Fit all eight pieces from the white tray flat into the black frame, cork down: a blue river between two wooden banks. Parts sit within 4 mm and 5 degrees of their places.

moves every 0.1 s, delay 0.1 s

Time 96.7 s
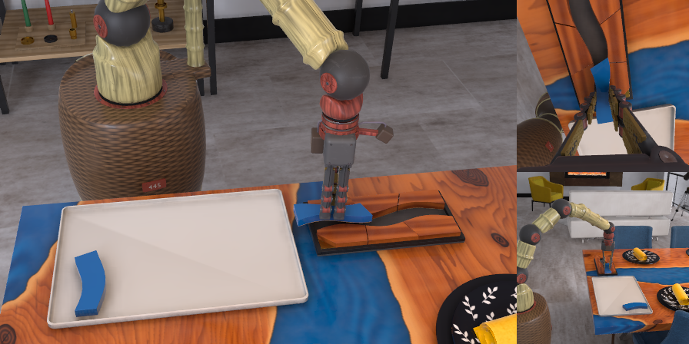C538 R538707491500600500498500400027e473593562

hold
R498498500
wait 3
R500498501
R503498501
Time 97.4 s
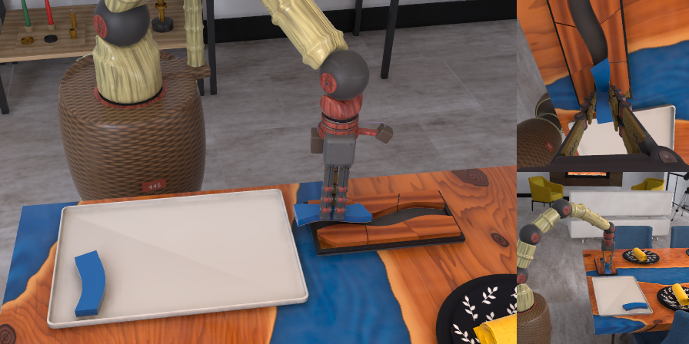C538 R538707491500600500498500400027e473593562

R505498501
R505499501
R504499501
R504499501
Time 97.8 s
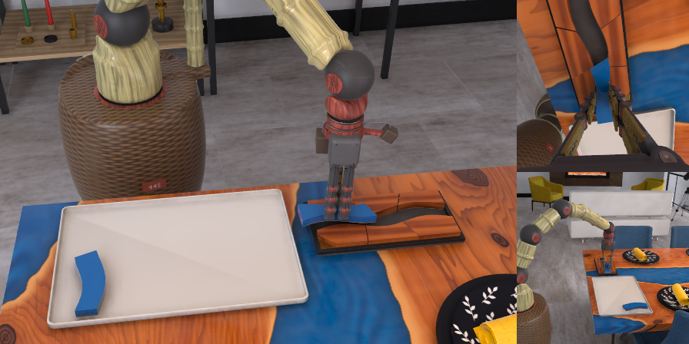C538 R541707491500600500499500400027e475594561

R504498501
R504499501500501500500
R505499501
R505499501
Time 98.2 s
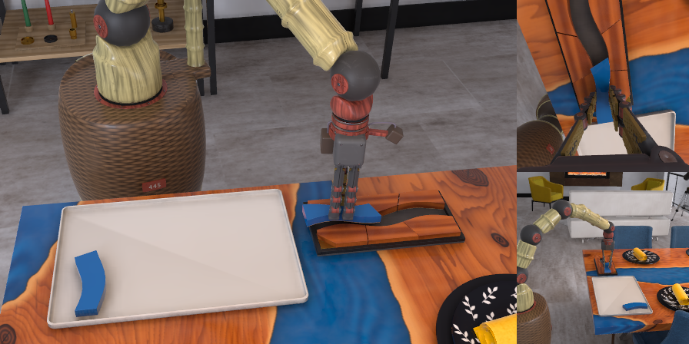C538 R543708492500600500498500400027e476595561

R505498501
R504498501
R504498501
R504499501
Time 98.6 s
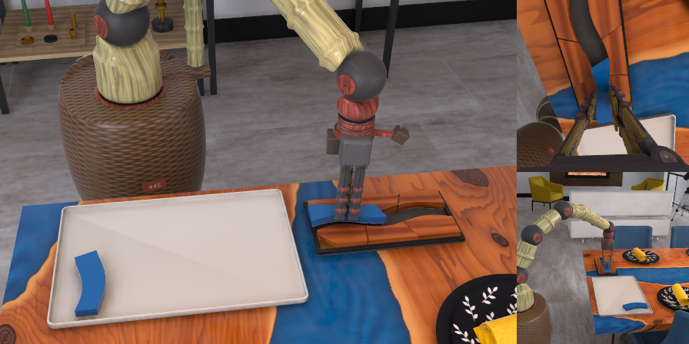C538 R545708492500600500498500400027e477596561

R505499501
R503500501
R500500501
R498501501
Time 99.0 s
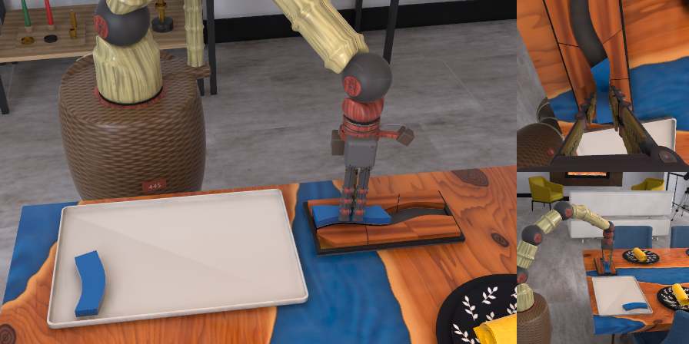C538 R547709492500600500498500400027e479597560

R498502500
R500503500
R501503501
R501503501
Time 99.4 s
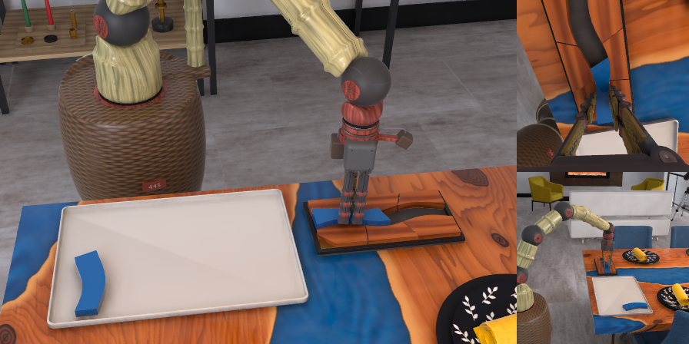C538 R547711492500600500498500400027e479598560

R499503501
hold
R497500500
hold
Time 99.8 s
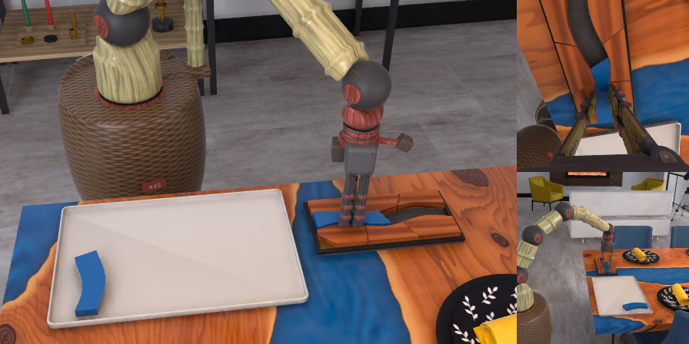C538 R548712492500600500498500400027e479599560

hold
hold
R499498501500500500510
R499498501500500500508
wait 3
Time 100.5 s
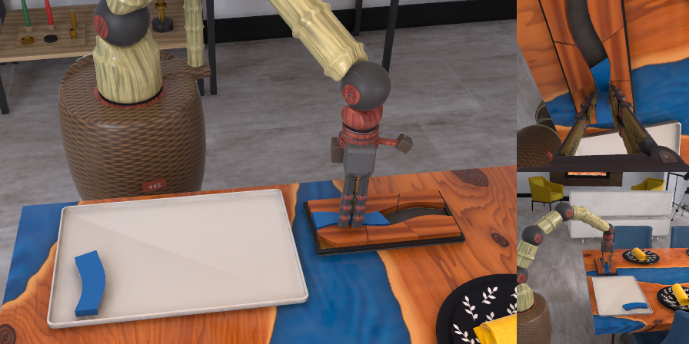C538 R547712492500600500498500400028e479599560

hold
hold
hold
R498494501500500500533
R498486501499499499500
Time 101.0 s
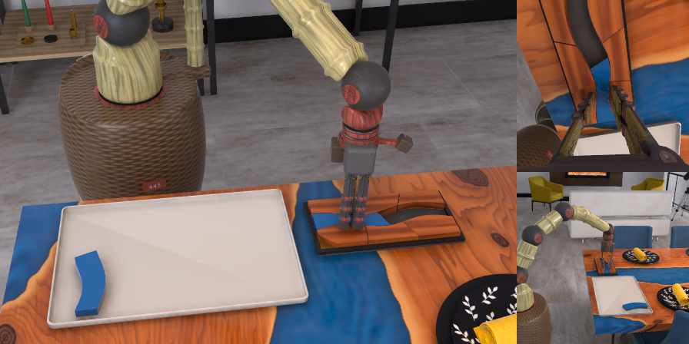C538 R547712492500600500498500400035e479598560

R498478500497497497500
R496474499493494494500
R492476498491491492500
R486477496489489491500
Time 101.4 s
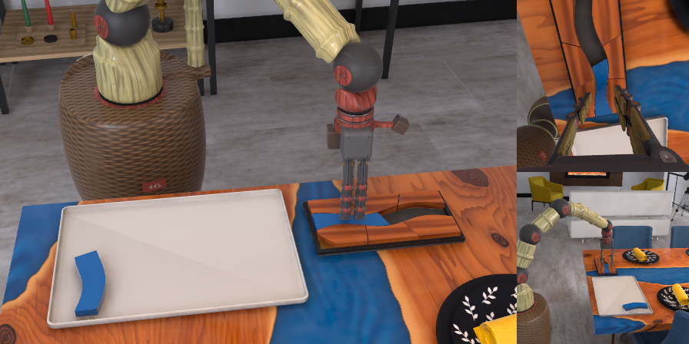C538 R546704491506600493504493400052e475593563

R481481493488489492500
R476487491487489493500
R473493490486488494500
R471497490486488495500
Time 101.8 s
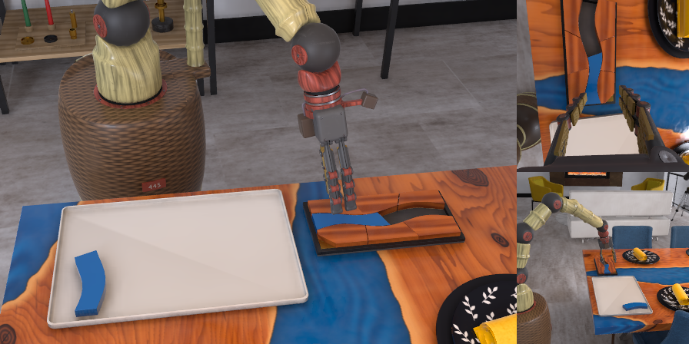C538 R537698487522594475521471407068e460582574

R469498490486489497500
R468498490485489499500
R467497490485488500500
R466498489486488502500
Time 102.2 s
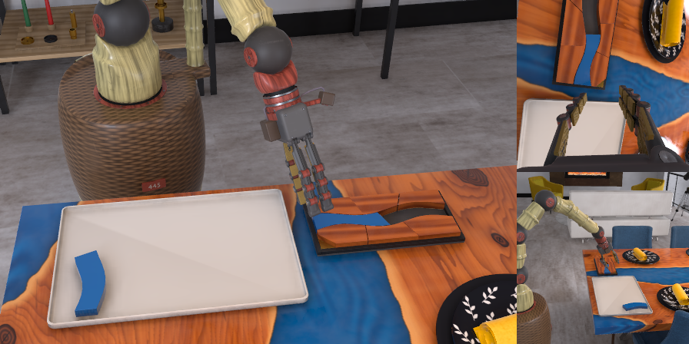C538 R523697483530587460535451420068e450578579

R464498488487488505500
R462498487488488507500
R460498487490488509500
R459498487491488512500
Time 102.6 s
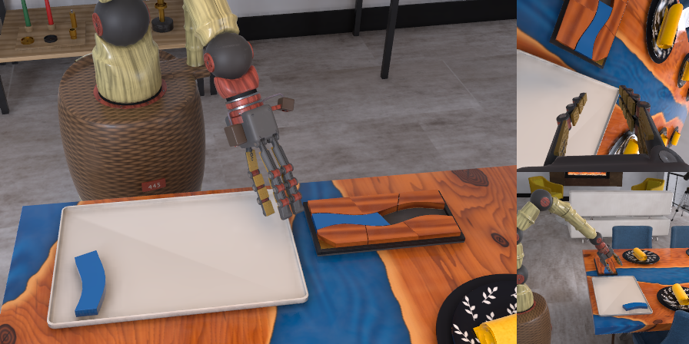C538 R508697477531581451553442438068e443576582

R459499487493488513500
R459499487494488513500
R459499487494488513500
R459498487494487513500
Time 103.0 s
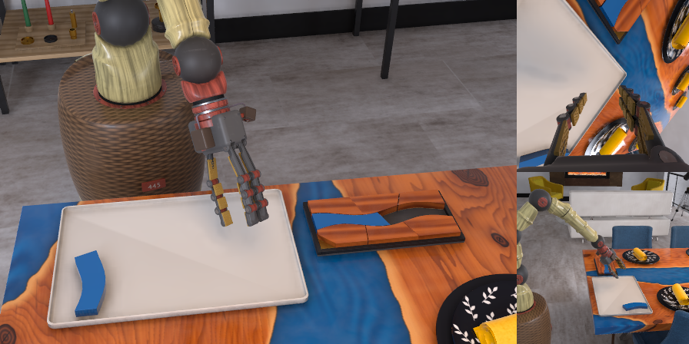C538 R493697472526582448571448453068e440576582

R459498487494487514500
R458498487495488514500
R459499487496488514500
R459499487498488514500
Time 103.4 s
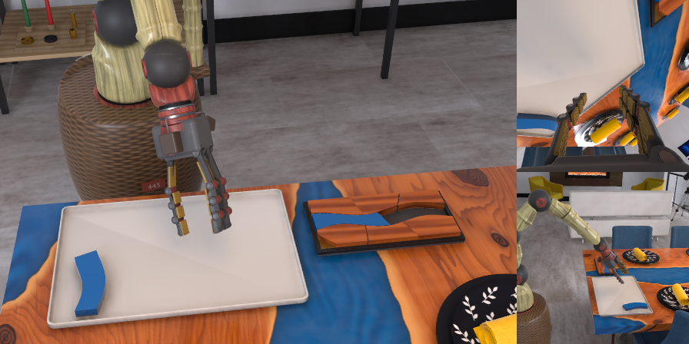C538 R476697466520582446587460472068e435575581

R460499488501488514500
R462498488504488514500
R464499489506489513500
R465499490508489512500
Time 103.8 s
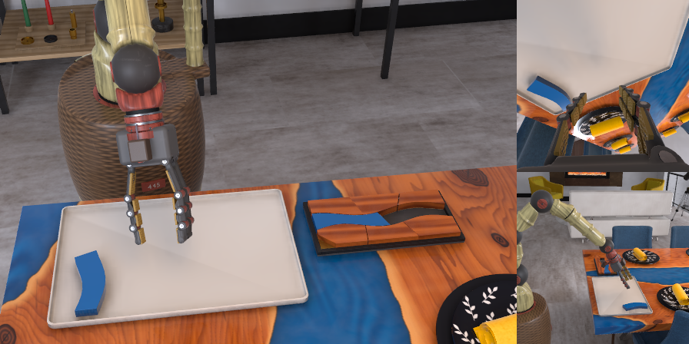C538 R460697461513586451597479489068e432576578

R467499491510489512500
R468499491511489510500
R470500492512489509500
R471501493513489507500
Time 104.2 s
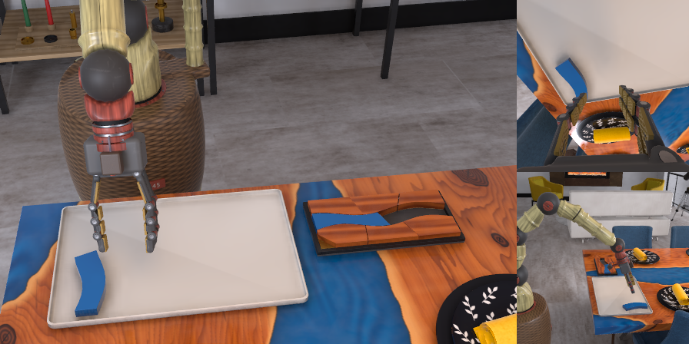C538 R446698456506594467600495504068e430578570

R473503493513489506500
R475505493513489505500
R479507495512490504500
R484510497511492503500
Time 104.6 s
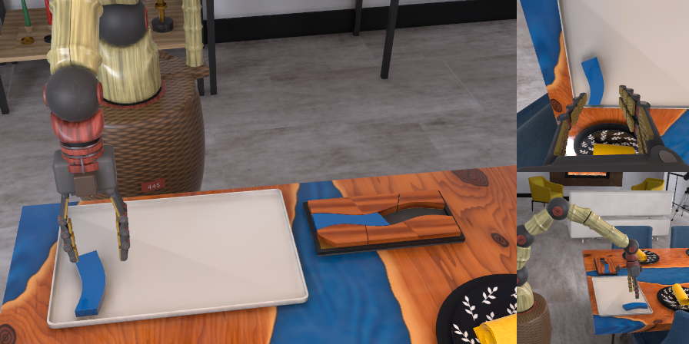C538 R435700453502599487598501521068e427583557

R490511498509494502500
R496510500507495501500
R499506501504496500500
hold
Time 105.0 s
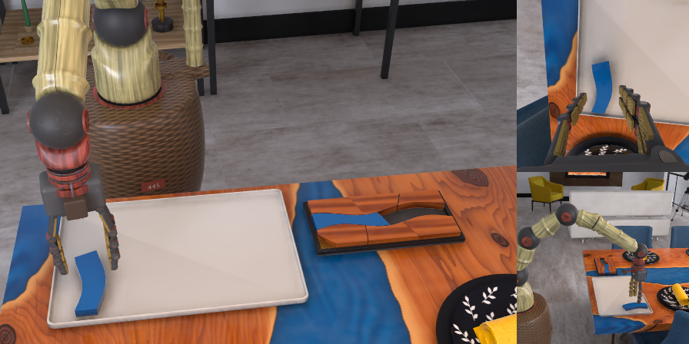C538 R431705452500600500595500530068e426589547

R500498501500500500500
R500498501
hold
hold
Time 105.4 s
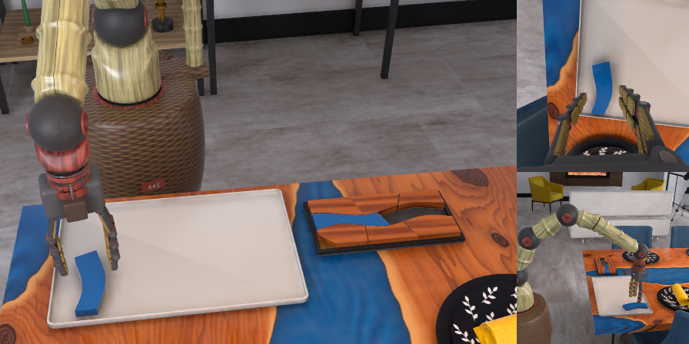C538 R431705452500600500595500531068e426590546

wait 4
R501498501
hold
R501498502
hold
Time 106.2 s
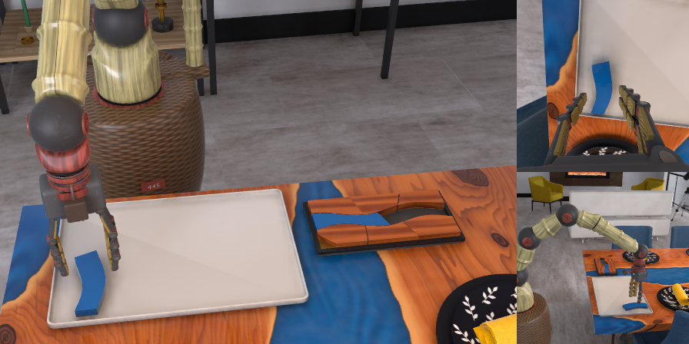C538 R431705452500600500595500531068e426590546

hold
R501509501500500500489
R502518501500501500500
R502520502
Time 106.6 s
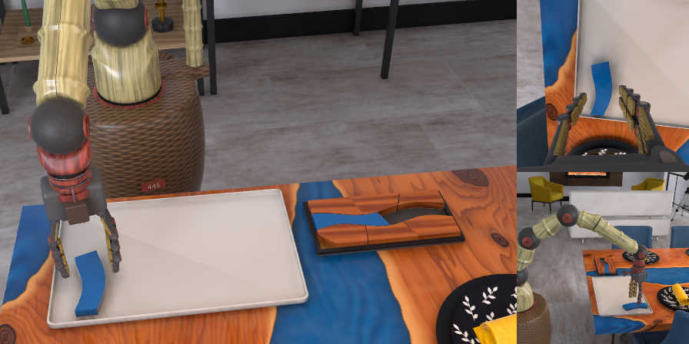C538 R431708452500600500595500531068e426590546

R501513501
R501506502
hold
hold
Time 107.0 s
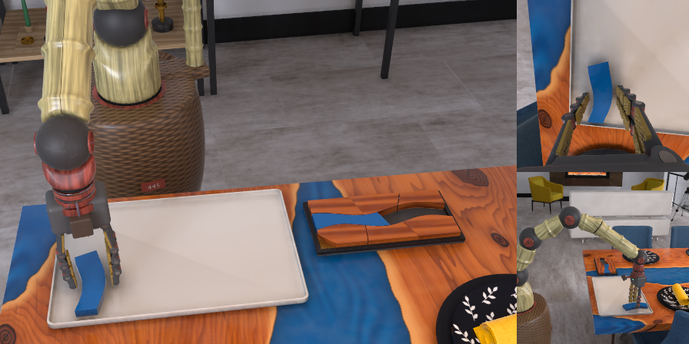C538 R432714452500600500595500530057e427593544

R500498501500500500470
hold
hold
hold
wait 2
